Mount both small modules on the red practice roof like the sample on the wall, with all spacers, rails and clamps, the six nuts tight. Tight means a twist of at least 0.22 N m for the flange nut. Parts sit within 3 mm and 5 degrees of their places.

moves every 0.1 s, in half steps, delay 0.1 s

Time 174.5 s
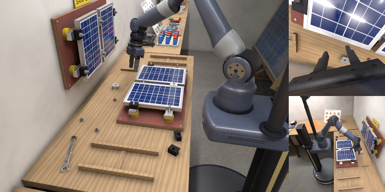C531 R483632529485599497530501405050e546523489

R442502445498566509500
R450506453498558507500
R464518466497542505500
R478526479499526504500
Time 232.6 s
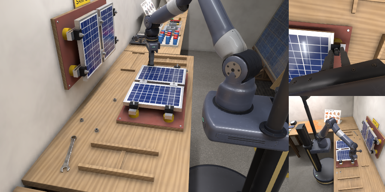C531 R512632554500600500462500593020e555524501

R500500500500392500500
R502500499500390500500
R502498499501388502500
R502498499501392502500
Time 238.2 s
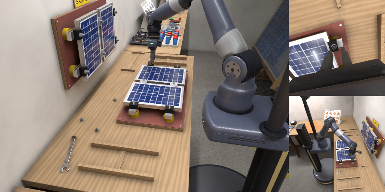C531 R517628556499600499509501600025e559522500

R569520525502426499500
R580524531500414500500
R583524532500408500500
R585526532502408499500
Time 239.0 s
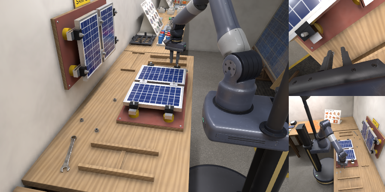C531 R551639569500600500407500536025e573523510

R543512514500452500500
R527508507500470500500
R511502503502486499500
hold
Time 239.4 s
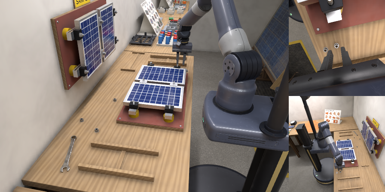C531 R557641571499600500401499511025e576524512

hold
R500500500500500500500
hold
hold
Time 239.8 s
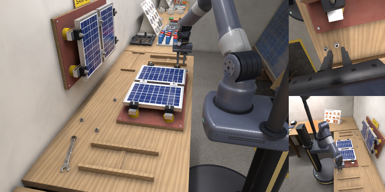C531 R557641572500600500401500511025e576524512

R501508498
R499520496500502500500
R499534496
R499544498500504500500
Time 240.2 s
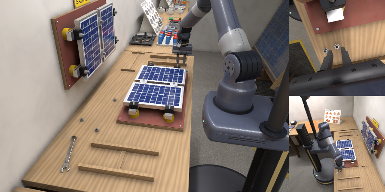C531 R557645571500600500401500512025e575526514

R499540498
R499528498
R499514498
hold
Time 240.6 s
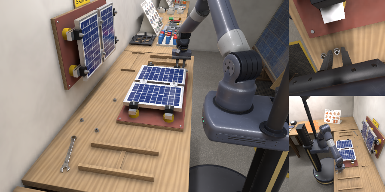C531 R557652571500600500401500513025e574530517

hold
R502498499
hold
R500498500500500500475
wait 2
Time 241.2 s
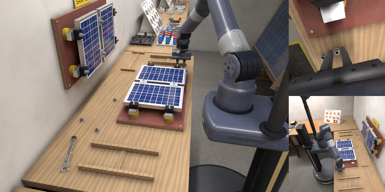C531 R557652571500600500401500513016e574530517

R501500498
hold
hold
R499496498500496500500
R499486496500490500500
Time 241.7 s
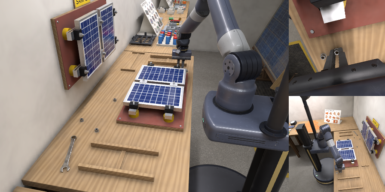C531 R557652571500600500401500512012e574530517

R498478492500474500500
R496476485500450500500
R492472479500426500500
R491470473500410500500
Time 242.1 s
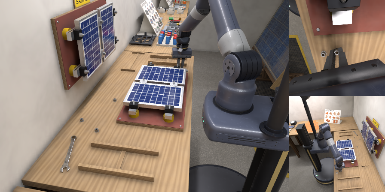C531 R556647569500600500401500484012e574526514

R492466471502400499500
R492466471502394499500
R492466471499394498500
R490468470499394498500
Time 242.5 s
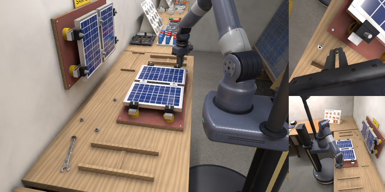C531 R555640563500600500439500421012e575520507

R490466471500394500500
R492468471500396500500
R490468471500394500500
R490466470500392500500
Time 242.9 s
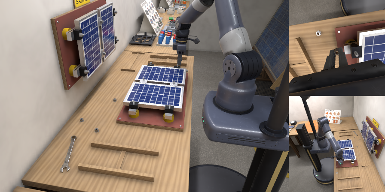C531 R552633557500600500515500401012e575515500

R490466471500394500500
R492468471500396500500
R493468473500400500500
R493472475500410500500
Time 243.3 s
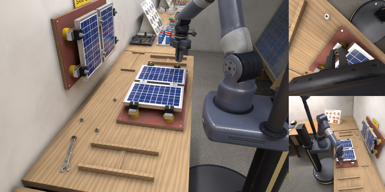C531 R550626551500600500581500442012e576511492

R495478481500428500500
R495484487500452500500
R496490493500474500500
R499498496500490500500
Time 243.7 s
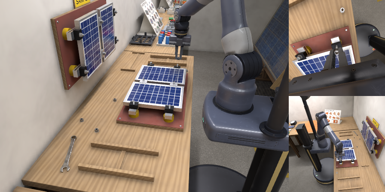C531 R549622547500600500599500485012e577509489

hold
R502500499500500500500
hold
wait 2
R499510498
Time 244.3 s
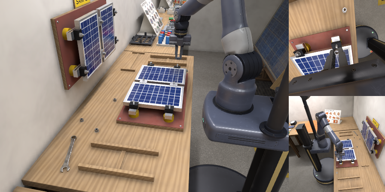C531 R549622547500600500599500487012e577509489

R498522499
R498528499
R499528498
R499524498
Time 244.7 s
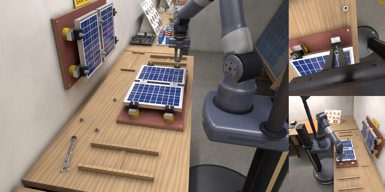C531 R549627547500600500599500487012e575510492

R500520500
R500516500
R502514499
R502508499
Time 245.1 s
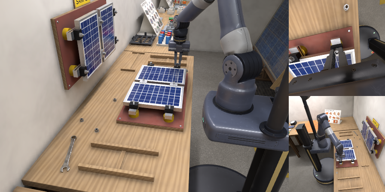C531 R549631547500600500599500487012e574512494

hold
hold
R500502500500546500500
R500502500500594500500
R500502500500610500500
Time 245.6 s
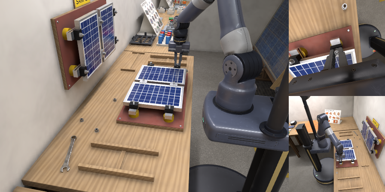C531 R549631547500600500594500465012e574512494

R500502500500614500500
R500502500500614500500
R500502500500614500500
R500502500500614500500
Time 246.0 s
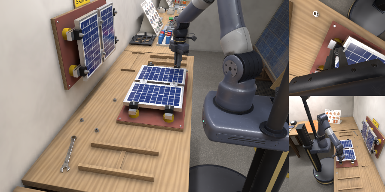C531 R549631547500600500536500407012e574512494

R500502500500614500500
R502502499501612502500
R502502499501612502500
R502502499498614501500
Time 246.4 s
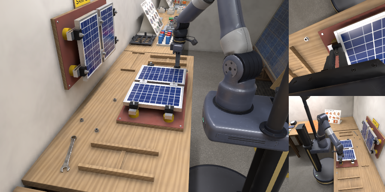C531 R549632547500600500454500411012e574512494

R502502499498614501500
R502502499498612501500
R502502499498614501500
R502502499500614500500
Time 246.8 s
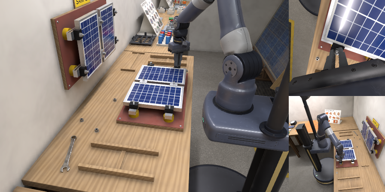C531 R549632547500600500401500487012e574512494

R502502499500614500500
R502502499501612502500
R501502498501614502500
R501502498498614501500
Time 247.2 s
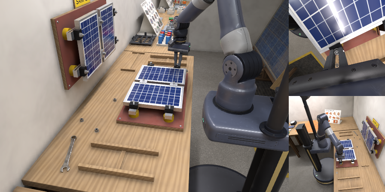C531 R549632547500600500418500557012e574512494

R501502498498612501500
R501502498500612500500
R501502498500614500500
R499502498501612502500
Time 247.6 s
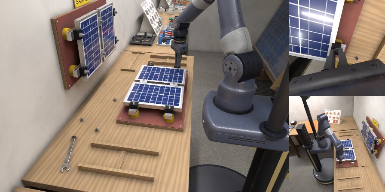C531 R549632547500600500488500599012e574512494

R499502498501616502500
R499502498498614501500
R499502498498606501500
R500502500500566500500
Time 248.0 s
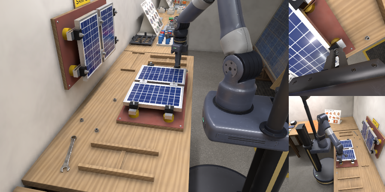C531 R549632547500600500567500574012e574512494

hold
R500502500501504502500
hold
hold
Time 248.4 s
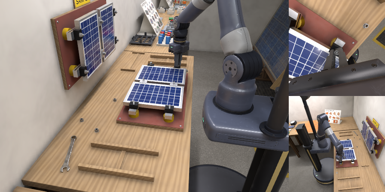C531 R549632547500600500579500561012e574512494

R500500500
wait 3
R500500500500498500510
R500502500500488500508
R499500498500450500500
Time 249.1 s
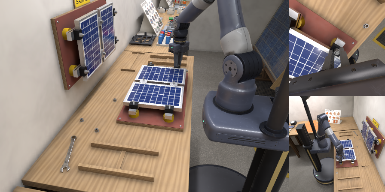C531 R549632547500600500577500564020e574512494

R501498498500408500500
R502496499500390500500
R502496499500388500500
R500498500500386500500
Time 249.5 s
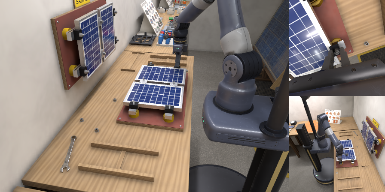C531 R549631547500600500511500599020e574512494

R500500500502386499500
R500500500502384499500
R500498500500384500500
R500500500500382500500
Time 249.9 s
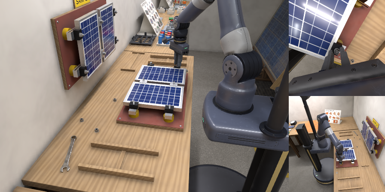C531 R549631547500600500431500572020e574512494

R500500500500386500500
R502500499500386500500
R502500499500386500500
R499500498500386500500
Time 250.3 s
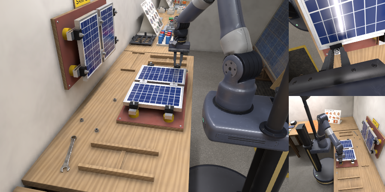C531 R549632547500600500400500494020e574512494

R499498498500386500500
R500498500502384499500
R500498500502386499500
R499500498500386500500
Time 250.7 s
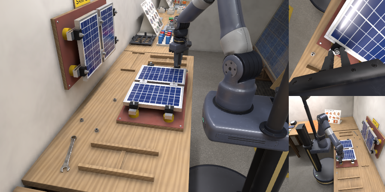C531 R549631547500600500440500420020e574512494

R500500500500384500500
R502500499502386499500
R502500499502386499500
R499498498500386500500
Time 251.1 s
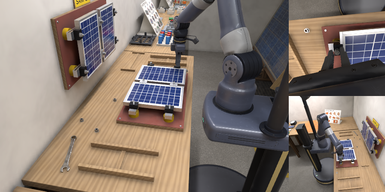C531 R549632547500600500522500403020e574512494

R499498498500386500500
R500500500502386499500
R502500499502394499500
R502500499500434500500
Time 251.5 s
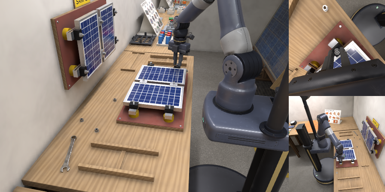C531 R549632547500600500590500457020e574512494

R500498500500478500500
hold
hold
R501500498500502500480
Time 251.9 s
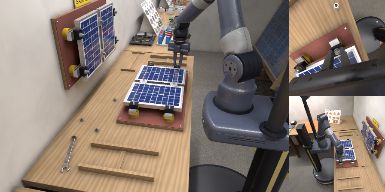C531 R549631547500600500592500461020e574512494

R501500498500512500500
R500500500500552500500
R500500500500592500500
R500500500500612500500
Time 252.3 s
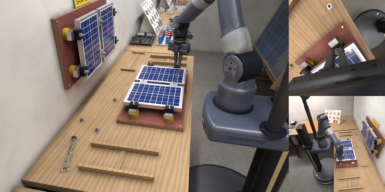C531 R549632547500600500572500430012e574512494

R500500500500614500500
R500500500500616500500
R502500499501616502500
R502500499501616502500
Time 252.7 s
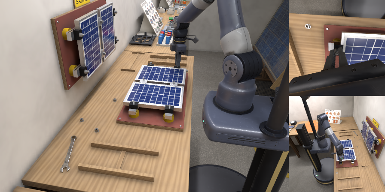C531 R549632547500600500494500400012e574512494

R502500499498618501500
R502500499498616501500
R500500500498614501500
R500500500500616500500
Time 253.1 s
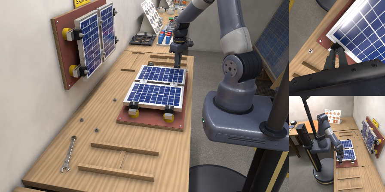C531 R549632547500600500419500442012e574512494

R500500500500614500500
R500500500501616502500
R500500500501616502500
R500500500500614500500
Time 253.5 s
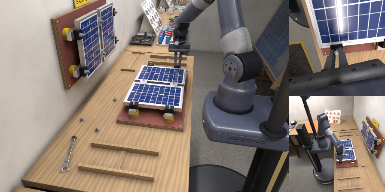C531 R549632547500600500403500523012e574512494

R500500500500616500500
R500500500501616502500
R500500500501616502500
R500500500499616502500
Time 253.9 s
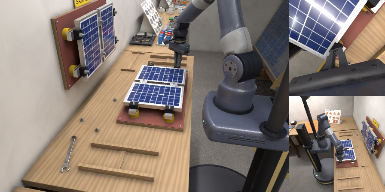C531 R549632547500600500456500590012e574512494

R500500500501614502500
R500500500500614500500
R500500500500614500500
R500500500500614500500
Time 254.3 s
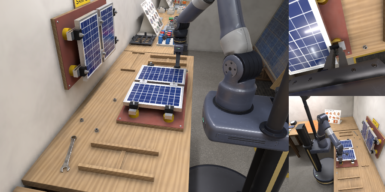C531 R549632547500600500550500587012e574512494

R500500500500606500500
R500500500500566500500
hold
R500500500500504500500
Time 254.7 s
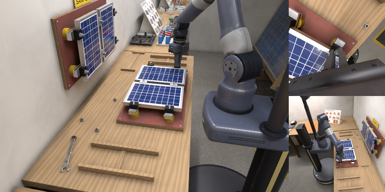C531 R549632547500600500580500560012e574512494

hold
hold
R500500500500498500510
R500500500500488500508
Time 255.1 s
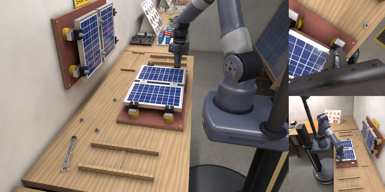C531 R549632547500600500580500560012e574512494

R500500500500448500500
R502498499500408500500
R501498498500390500500
R501500498500384500500
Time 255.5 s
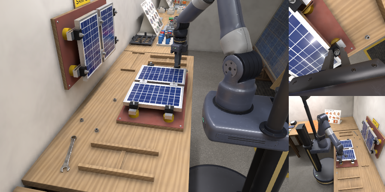C531 R549632547500600500534500594020e574512494

R500500500500384500500
R500500500500384500500
R500498500500386500500
R499498498500386500500
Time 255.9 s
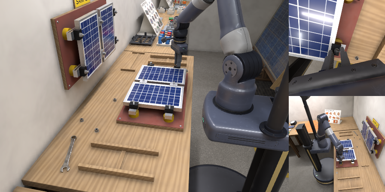C531 R549632547500600500450500586020e574512494

R500500500500384500500
R502500499500386500500
R502500499500386500500
R499498498500386500500
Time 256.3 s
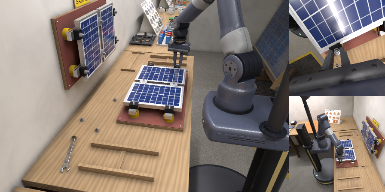C531 R549632547500600500401500517020e574512494

R499500498500384500500
R500500500501384502500
R502500499500386500500
R502498499502386499500
